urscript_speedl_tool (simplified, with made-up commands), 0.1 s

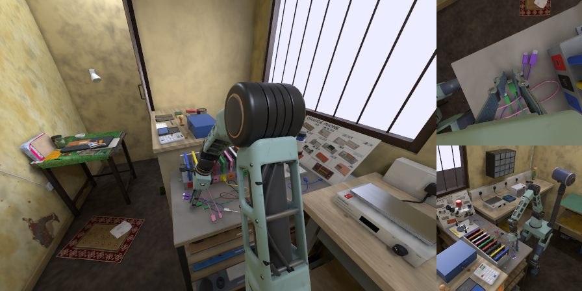R -116 548 460, -30 95 -6, -18 0 98, 20. Base. Camera 1391, 0 48 88, 100 0 0

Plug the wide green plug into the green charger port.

speedl(in_tool([-0.032, 0.002, -0.018, 0.00, 0.00, 0.00]), a=5)
rq_move(218)
set_base([0.000, 0.000, 0.00])
